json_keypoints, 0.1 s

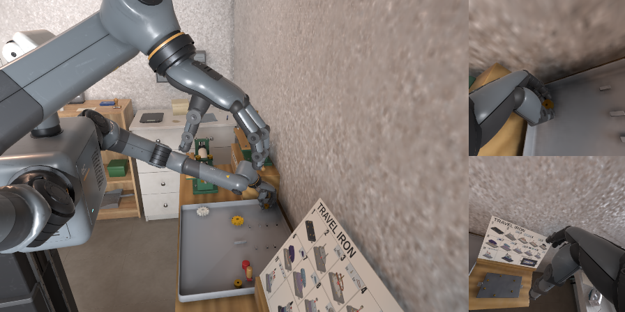R 412 -331 590, 0 0 -100, 91 -42 0, 96, tips 17 -13 122, 29 106 123, 6 107 125, -18 107 121. L 715 260 22, 0 0 -100, -94 -33 0, 18, tips 16 -30 123, 25 -64 125, 6 -65 125, -13 -40 62. Base. Camera 340 -730 775, 20 88 -44, 97 -22 1
{"right": {"points": [412.7, -331.5, 709.7, 359.8, -306.5, 589.9, 464.9, -355.6, 589.5], "thumb": [16.8, -12.7, 121.9], "index": [29.1, 106.0, 123.5], "middle": [5.6, 107.0, 124.6], "ring": [-18.0, 106.8, 121.1]}, "left": {"points": [715.1, 260.1, 142.3, 697.1, 253.7, 22.3, 732.8, 266.2, 22.2], "thumb": [16.2, -29.7, 123.1], "index": [25.0, -63.5, 124.6], "middle": [5.6, -64.7, 124.5], "ring": [-13.2, -40.1, 62.1]}, "base": [0.0, 0.0, 0.000]}

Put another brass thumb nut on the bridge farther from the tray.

{"right": {"points": [412.7, -331.3, 709.7, 359.9, -306.3, 590.0, 465.0, -355.4, 589.5]}, "left": {"points": [715.2, 260.1, 144.2, 704.3, 256.1, 24.2, 725.9, 263.7, 24.1], "thumb": [17.3, -37.7, 121.2], "index": [25.0, -59.1, 123.5], "middle": [5.6, -60.2, 123.1], "ring": [-13.2, -40.1, 59.1]}}
